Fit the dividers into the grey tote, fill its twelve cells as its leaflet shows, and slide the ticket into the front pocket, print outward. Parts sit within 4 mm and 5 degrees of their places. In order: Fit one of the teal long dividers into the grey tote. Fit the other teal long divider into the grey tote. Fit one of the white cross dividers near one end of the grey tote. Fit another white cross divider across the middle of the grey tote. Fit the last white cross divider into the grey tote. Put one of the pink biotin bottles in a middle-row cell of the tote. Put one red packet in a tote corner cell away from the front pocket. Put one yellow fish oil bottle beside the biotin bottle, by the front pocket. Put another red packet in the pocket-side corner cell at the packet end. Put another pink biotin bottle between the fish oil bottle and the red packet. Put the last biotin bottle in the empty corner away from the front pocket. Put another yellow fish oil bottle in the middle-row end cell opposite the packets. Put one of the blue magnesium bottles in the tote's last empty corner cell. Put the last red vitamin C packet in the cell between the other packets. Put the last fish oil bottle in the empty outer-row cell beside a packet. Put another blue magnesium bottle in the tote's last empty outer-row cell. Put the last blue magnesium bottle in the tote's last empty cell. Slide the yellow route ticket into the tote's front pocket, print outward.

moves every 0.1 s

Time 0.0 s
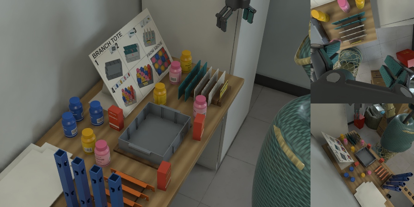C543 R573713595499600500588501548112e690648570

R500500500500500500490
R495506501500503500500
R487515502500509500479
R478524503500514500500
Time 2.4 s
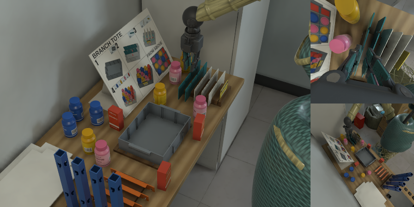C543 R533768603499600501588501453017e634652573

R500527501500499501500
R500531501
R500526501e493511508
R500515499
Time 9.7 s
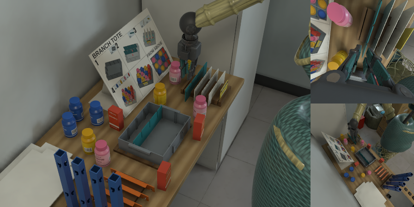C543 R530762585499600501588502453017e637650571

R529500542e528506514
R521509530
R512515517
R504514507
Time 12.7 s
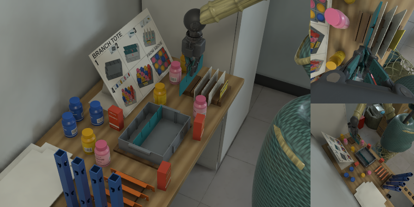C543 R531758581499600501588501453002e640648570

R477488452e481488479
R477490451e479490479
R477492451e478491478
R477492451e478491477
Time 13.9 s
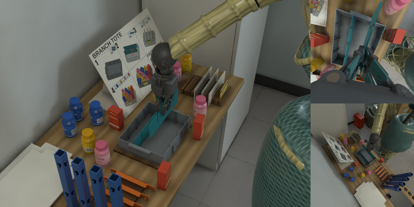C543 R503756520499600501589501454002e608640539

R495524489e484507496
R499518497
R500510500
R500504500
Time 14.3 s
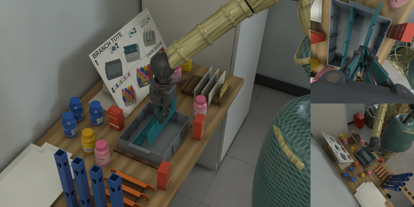C543 R502763519499600501589501454002e603642538

R500502500
hold
hold
hold
R500503500
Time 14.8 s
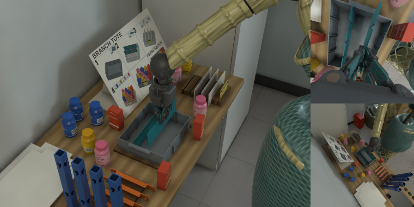C543 R502763519499600501589501454002e603642538

R500508500
R500516500
R500522500e489507500
R500528499e486510501
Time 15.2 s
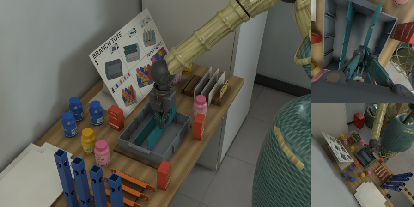C543 R502771519499600500589501454002e600644538

R500531500e485511501
R500526500e487509500
R500517500501500500511e491506500
R501508500e496502499
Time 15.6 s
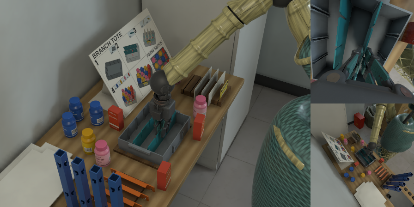C543 R502781518499600501589501454017e594648538

Re499500499
hold
hold
hold
R501484503
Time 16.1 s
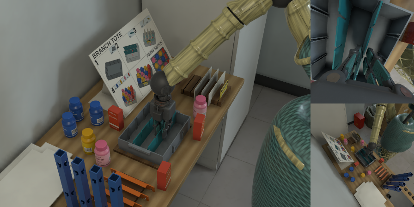C543 R502781519500600501589501454017e594648538

R505469508
R514468522e530488515
R522478537499500500500
R526486547
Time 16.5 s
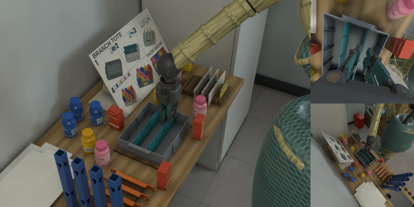C543 R509769531499600501589501453017e606643543

R528490548e535496526
R529491546e535499525
R529493547e535500524
R528494548e534501523
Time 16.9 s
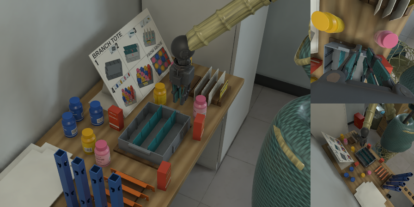C543 R521765551499600501589501454017e621643554

R527492548e534501521
R528492548e534502520
R528492547e534504519
R528493547e533505518
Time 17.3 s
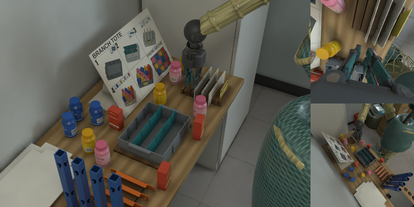C543 R534762572499600501589501454017e636644564

R527493548e532506517
R526495547500500500500e530506516
R526499543e526508515
R519508531e516508512
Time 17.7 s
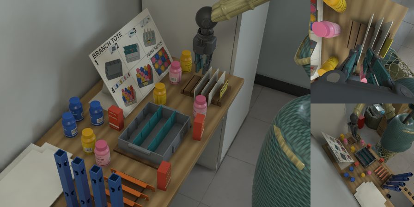C543 R545761592499600500588501453017e650647572

R510515518e504507509
R503514507e498505505
R500509502
R500504500
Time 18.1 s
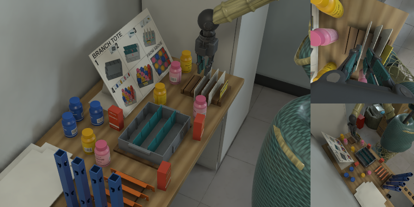C543 R547766595499600500588501453017e650650575

R500502499
hold
hold
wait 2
R499514500
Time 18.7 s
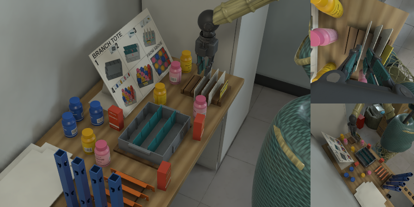C543 R547767595499600501588501453017e650650574

R499527500e490508507
R499532500e489510509
R500527500e491509508
R501515499
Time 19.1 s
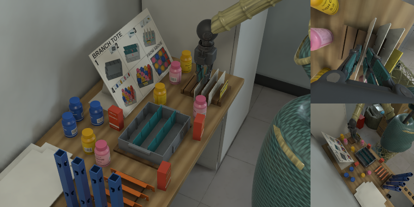C543 R546779595499600501588501453017e645654578

hold
hold
R500499500500500501483
hold
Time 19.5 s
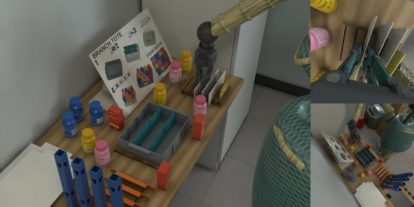C543 R546780595499600501588502453013e645654578

R500500500
hold
hold
hold
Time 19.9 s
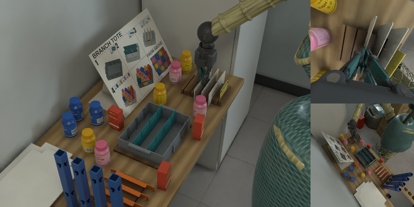C543 R547780595498600501588502453002e645654578

R499484500500498500500
R498466499501495500500e513490493
R495454495501489500500e517490493
R492452489501482500500e517492494
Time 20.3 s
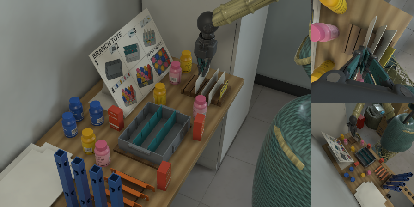C543 R545765593498600501593502464002e650651576

R486458480500480500500
R480464472500480500500
R476474465500481499500e488496494
R473483460499481499500
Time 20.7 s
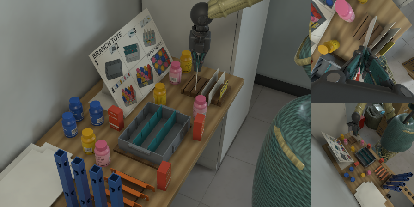C543 R537751580499600502600501492002e650648573

R471493459499480500500
R471497458499480500500e475503497
R471500457500481500500e473505498
R471501458500481501500e471505497
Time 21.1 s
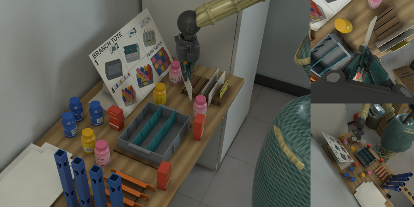C543 R524750562499600501598501522002e638649570

R471502458499480501500e470505496
R471502457499480500500e469506495
R471503457500481500500e467508494
R471502458500481500500e467508492
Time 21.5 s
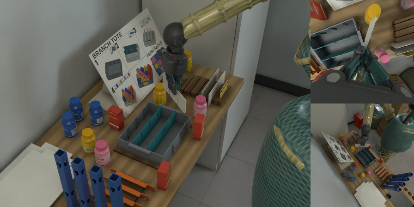C543 R512751544499600501587501549002e624651568

R471501458500480501500e467509491
R471502457500480501500e466510491
R471502458499481500500e465511490
R471502458499481500500e465511488
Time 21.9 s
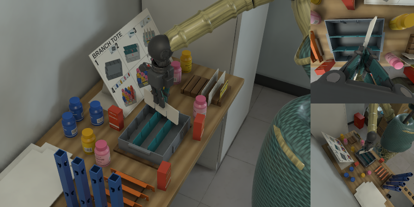C543 R499752525499600500569501572002e609655563

R472505459500481501500e465513488
R474509462500481501500e467514488
R482515473500485500500e474514493
R490518485499490500500
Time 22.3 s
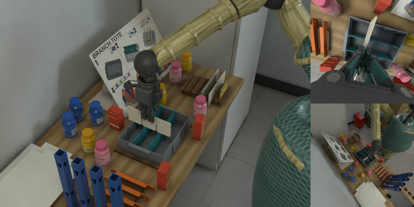C543 R490757511499600500549500587002e595661558

R497515495499494501500
R500509499
R501504500
R500502500
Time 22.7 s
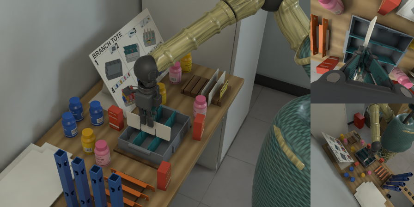C543 R489760511498600499546501589002e593663559

hold
hold
hold
R499502501499500498500
R499507502498500497500
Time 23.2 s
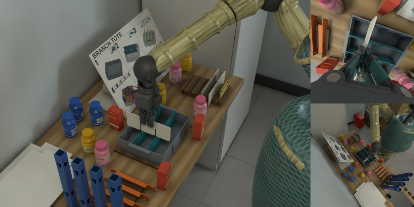C543 R489761511499600499546501589002e593664559

R499516501
R500524500e492512504
R501532499e490514504
R500537500e489515503
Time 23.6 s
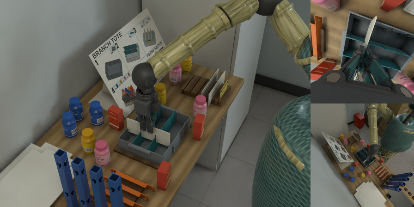C543 R489771511501600498546502589002e589669561

R500531500
R500520500500500500511
R500509500
hold
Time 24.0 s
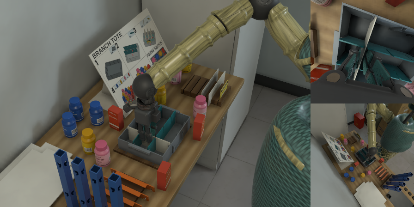C543 R489781511501600497546502589017e586673561

hold
hold
hold
hold
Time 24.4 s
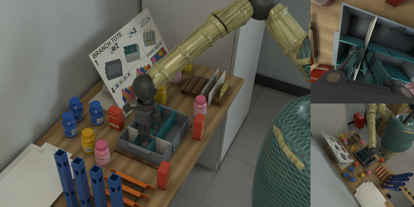C543 R489781511501600498546502589017e586673561

R502485502500497500500
R505471505500494500500e514492507
R514470516500488501500e524494518
R522479528499483501500e532498527
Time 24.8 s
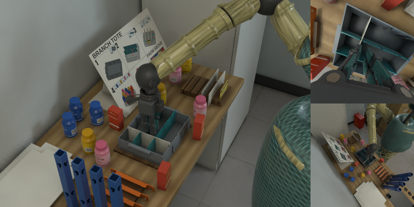C543 R493771516501600498534502594017e592670564

R527487534499481501500e535502531
R529491535500481500500e536505531
R529494535500481500500e536507530
R530495536500481500500e537508529
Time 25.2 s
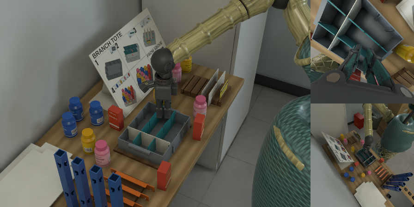C543 R505767531500600497506503600017e607672578

R530495537500481500500e537508527
R529495536500480500500e537509525
R528495535501480500500e538511524
R529495535501481500500e538511522
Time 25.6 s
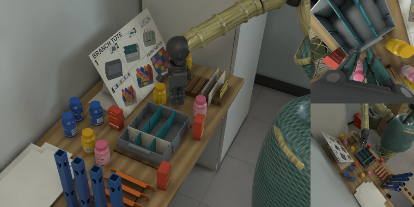C543 R518765547500600498477502597017e624676589

R529495535500481500500e539511520
R529495536500481500500e539511518
R529495536501481500500e539512517
R529494536501481500500e539512515
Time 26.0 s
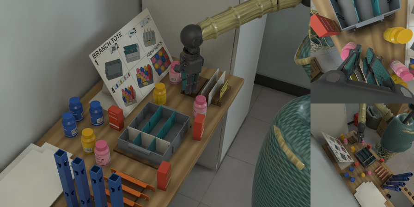C543 R531763563499600499450501587017e642681598

R529494535500481500500e539513513
R529495535500481500500e539514512
R528495535501480500500e538513510
R528495536501480500500e537513508
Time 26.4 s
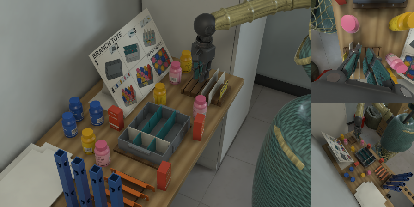C543 R543760579499600499427500569017e659687603

R528498535501481500500e535514507
R526503532501482500500e532516507
R518511522500486500500e521515506
R510516512500490500500
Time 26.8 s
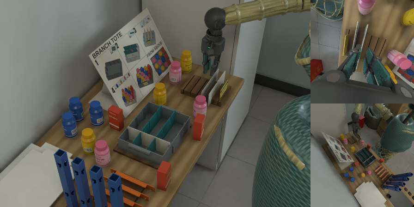C543 R553763590499600499413499550017e672694606

R503513505501494500500
R501508501
R500504499
R499502499
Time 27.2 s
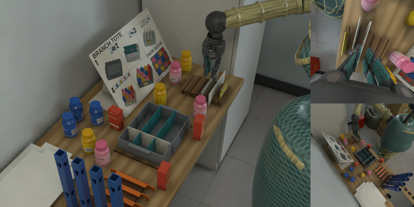C543 R554766591499600500411499546017e673696607

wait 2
R500500500
hold
R500502499
R500515499500501500500
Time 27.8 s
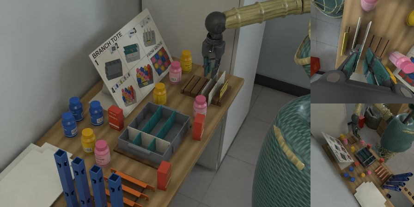C543 R554767591499600500412499547017e673696607

R501528499e498513505
R501531500e498516506
R501526500e498513505
R500515499
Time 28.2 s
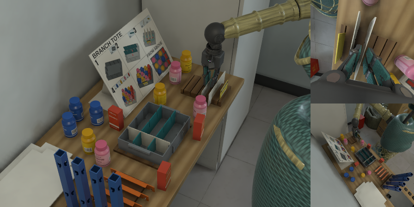C543 R554780591499600500412499547017e672701609

hold
hold
R500500500500500500483
hold
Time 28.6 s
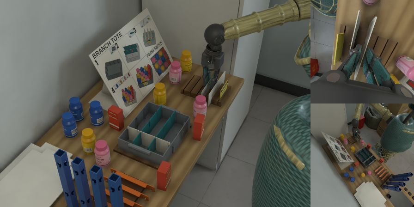C543 R554780591499600500412499547012e672702609

hold
hold
hold
hold
R500484499500502500500
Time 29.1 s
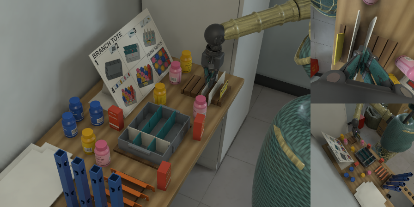C543 R554780591499600500412499547002e672702609

R498468498500505500500e501485494
R491462490500511500500e493479492
R484466482500518500500e484477491
R478473475500520499500e476476491
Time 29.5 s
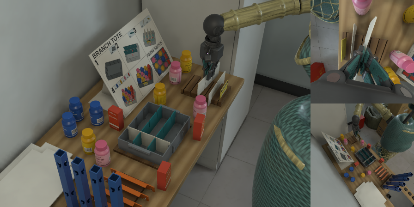C543 R550766587499600500420499560002e669694606

R475479471500520499500e471477490
R473483469500519500500e469479489
R472486468499519500500e468480488
R471487468499520500500e467480487
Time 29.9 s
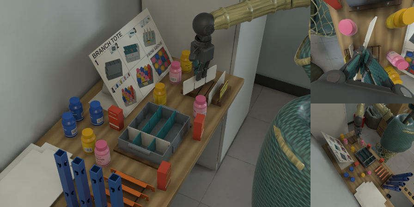C543 R539758574499600499441500581002e655684601

R471488468500520500500e467481486
R472489467500519501500e468481484
R472489467500519501500e468481482
R472489468500519500500e467481481
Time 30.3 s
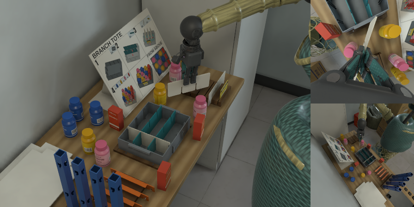C543 R527754560499600500467500594002e641676594

R471489468499520500500e467482479
R471489468500520500500e468482478
R472490467500519500500e468483476
R472491467500519500500e469484475
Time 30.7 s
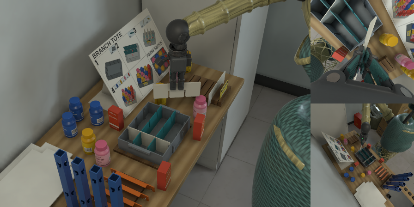C543 R514749546499600499496501600002e626668584

R471494467500519501500e469486474
R471499467500519501500e468488473
R472504468500520500500e468490473
R476515472499519500500
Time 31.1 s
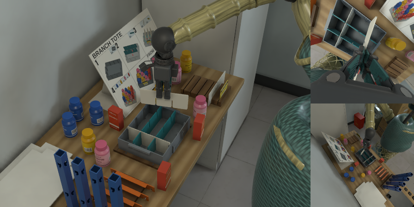C543 R502748531499600500525501597002e612662572

R481524477499518500500
R488525487500515501500
R495521495500511501500
R500515499e495504501
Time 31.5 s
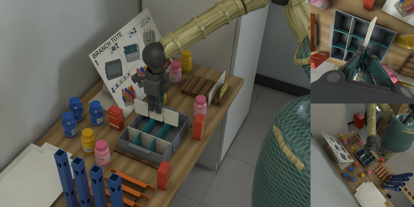C543 R496758525499600499546501589002e603662566

R501509500e498505504
R500505500500500500500
R500502500
hold
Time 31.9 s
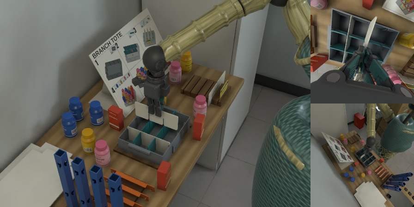C543 R496761525499600499547501588002e602663566

hold
R500501500
R499504499
R500513499
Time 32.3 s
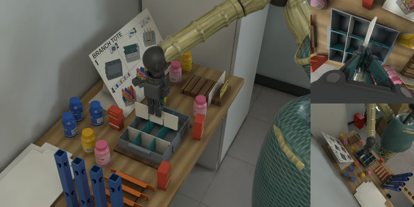C543 R496762525499600499547501588002e602663566

R500523500
R500533500e489513504
R500538499e487516505
R500531500e490512503
